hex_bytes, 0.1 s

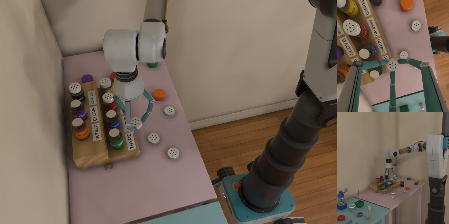R -104 687 501, 1 100 -1, 82 -2 -57, 32, tips 0 -22 198, 20 12 199, -20 11 199. Base. Camera 796, 0 79 62, 100 0 0

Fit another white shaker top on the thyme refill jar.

75C79C7D47F57F57FFE66800800800800800800800800800800800800
